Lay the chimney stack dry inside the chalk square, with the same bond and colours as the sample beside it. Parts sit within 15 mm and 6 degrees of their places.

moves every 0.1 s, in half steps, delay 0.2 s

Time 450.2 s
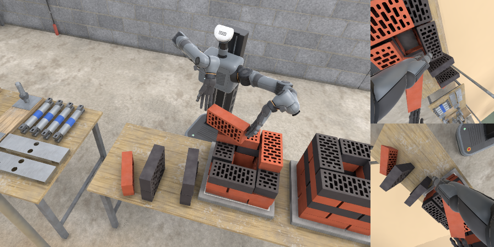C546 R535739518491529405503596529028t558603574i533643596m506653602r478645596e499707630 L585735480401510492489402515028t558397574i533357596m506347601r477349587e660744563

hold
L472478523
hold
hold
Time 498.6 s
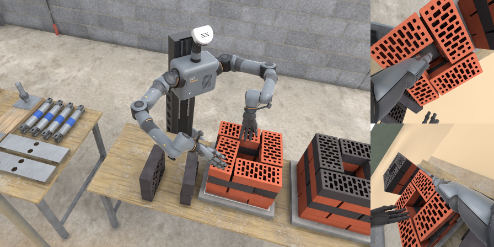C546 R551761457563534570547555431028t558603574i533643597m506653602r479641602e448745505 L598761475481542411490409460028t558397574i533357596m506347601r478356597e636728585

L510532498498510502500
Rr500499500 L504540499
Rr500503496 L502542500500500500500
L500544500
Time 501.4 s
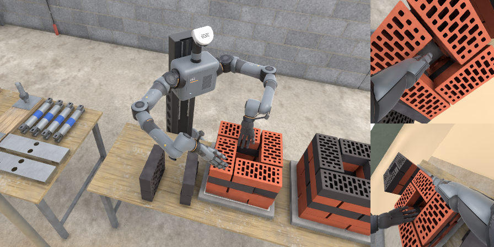C546 R552761456563534570547555431028t558603574i533643597m506653602r478641601e448746504 L593778476473541413486409461028t558397574i533357596m506347601r478355596e638735586

L519500492r500501501
L519500494
R502500502 L514500499
Rr500499500
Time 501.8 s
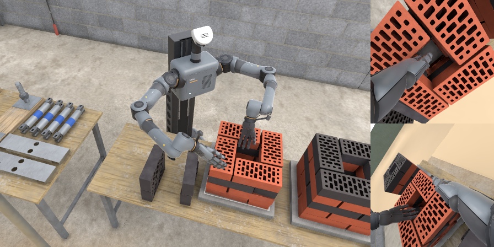C546 R551761456564534570547555431028t558603574i533643597m506653602r478641601e448746505 L596778474473541413488409461028t558397574i533357596m506347601r478356597e638736585

Rr500503496
hold
hold
L500500500
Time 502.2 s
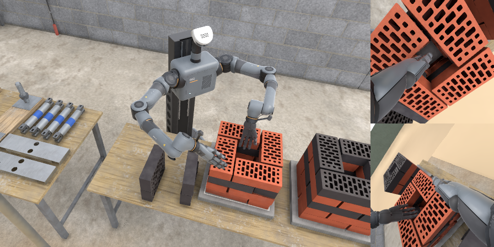C546 R551761457563534570547555431028t558603574i533643597m506653602r479641601e448746504 L597778475473541413488409461028t558397574i533357596m506347601r478356597e638736586

L500500498
hold
hold
hold
L498488500
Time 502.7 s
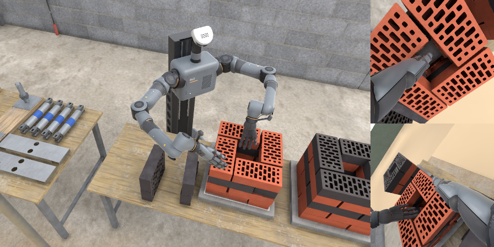C546 R551761456563534570547555431028t558603574i533643597m506653602r478641601e448746504 L597778474473541413488409461028t558397574i533357596m506347601r478356597e638736586

L498474500
L498462500
R500498500 L498452500
R498490500 L500440500
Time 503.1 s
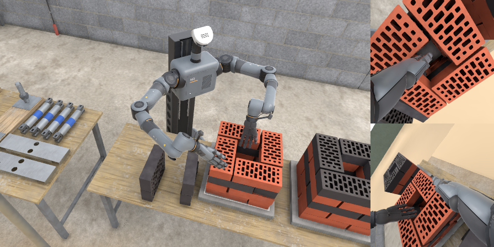C546 R551761457563534570547555431028t558603574i533643597m506653602r478641601e448746504 L596772474473541413488409461028t558397574i533357596m506347601r478356597e638734586

R498480500 L500430500
R498462500r500499500 L498420500
R498444500r500503496 L498414500
R498428498502500502500e509468496 L496416501500498502500
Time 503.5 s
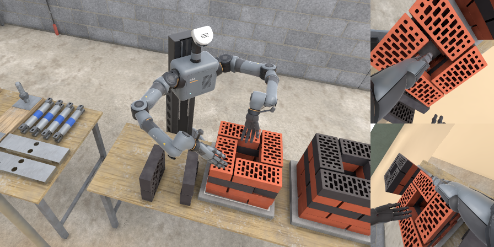C546 R551757456563533570547555431028t558603574i533643597m506653602r479641601e448744504 L597758474473541413488409461028t558397574i533357596m506347601r478356597e636728585

R495424497504502501500 L492422502500496502500
R488438490506504501500 L483442506501490506500
R480460484511506502500 L475466508500484510500
R472482476515508503500 L465494510501478514500
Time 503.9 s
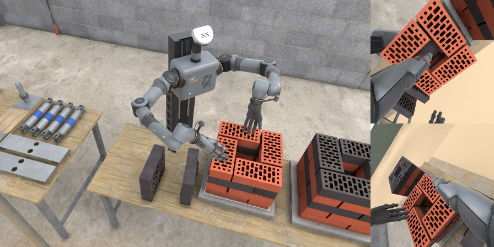C546 R549741455565531569545558432028t558603574i533643597m506653602r478641601e450738503 L594741475477541412493409459028t558397574i533357596m506347601r478356597e633721583

R469500470519510504500 L458516514502474516500
R466512469521510503500 L453526517504470518500
R466514469519510504500 L451530517504470520500
R464516469519512504500 L449534520504470520500
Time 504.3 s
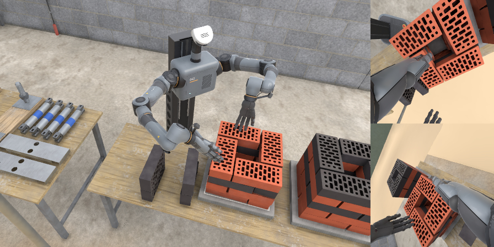C546 R542740448569523568539568438028t558603574i533643597m506653602r478641601e451738503 L585745478491541409513410458028t558397574i533357596m506347601r478356597e633720583

R464516469519512504500 L447536520506470519500
R466518467520512506500r500499500 L445536520506470519500
R466518467520512506500r500503496 L443536521506470519500
R466518467520514506500 L444536523506472519500
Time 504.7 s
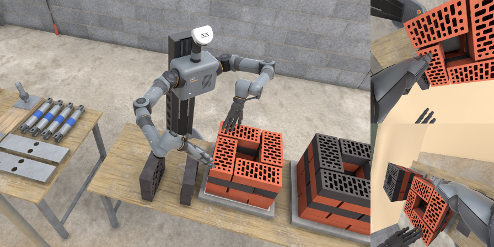C546 R535744441575516565530578446028t558603574i533643597m506653602r479640603e453739502 L574753482506544410535415460028t558397574i533357596m506347601r478356597e631721580

R466520469520512506500 L442536523506472519500
R466520469518512506500 L439538522506470519500
R466522469518514506500 L439540522508472519500
R469530470515512505500 L443546521508474519500
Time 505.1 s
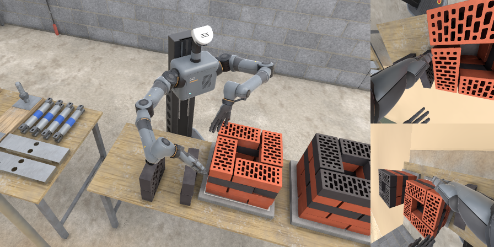C546 R528747435580511560523586454028t558603574i533643597m506653602r478641601e456740501 L563760487517549415553422466028t558397574i533357596m506347601r478356597e627721576

R472540476513510505500 L449552520505478515500
R480558482509508504500 L462566515505484511500
R487570487507506503500 L476576510504490507500
R494576493 L485580505503494505500
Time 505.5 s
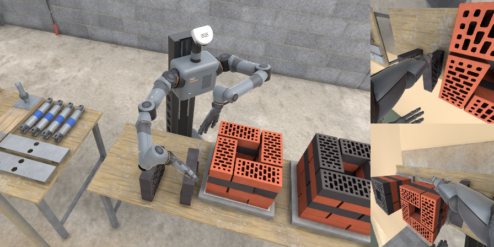C546 R522759429584508553516591462028t558603574i533643597m506653602r478641601e459743500 L552774491526556421567431473028t558397574i533357596m506347601r478356597e623724571

R499576496 L496578501
R502564500 L500566500
R500546502 L500546500
R498524502r500499500 L500524502
